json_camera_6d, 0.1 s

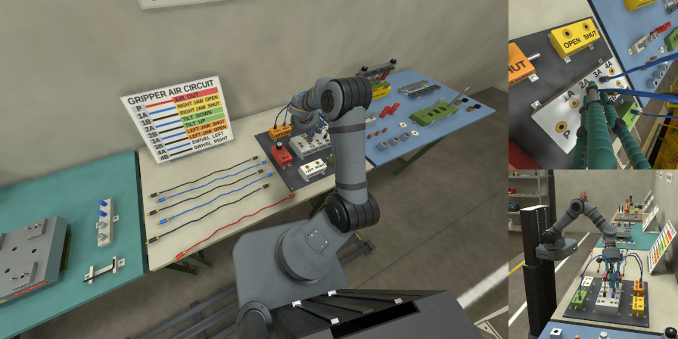R 308 -200 889, 46 11 88, 61 -76 -22, 25. Base. Head -13 55. Camera 710, 0 -57 -82
{"arm": {"position": [0.308, -0.200, 0.889], "rotation": [-0.647, -0.637, 0.420, 0.609, -0.763, -0.218], "gripper": 0.025}, "base": [0.000, 0.000, 0.000], "head": [-0.221, 0.961]}

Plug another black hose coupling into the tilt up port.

{"arm": {"position": [0.307, -0.200, 0.888], "rotation": [-0.646, -0.635, 0.423, 0.606, -0.764, -0.220], "gripper": 0.025}, "base": [0.000, 0.000, 0.000], "head": [-0.221, 0.961]}
